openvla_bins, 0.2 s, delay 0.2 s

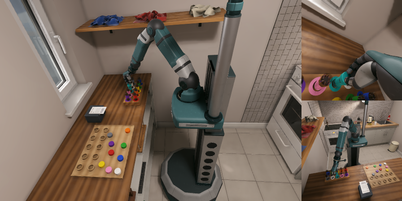R -187 -149 1400, 9 77 63, -72 -39 57, 10, tips 15 34 124, 21 59 125, 4 59 124. Base. Camera 870, -10 -78 -62

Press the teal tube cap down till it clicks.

128 128 128 128 128 128 42 128 128 128 128 129 128 128 128 128 128 128 128
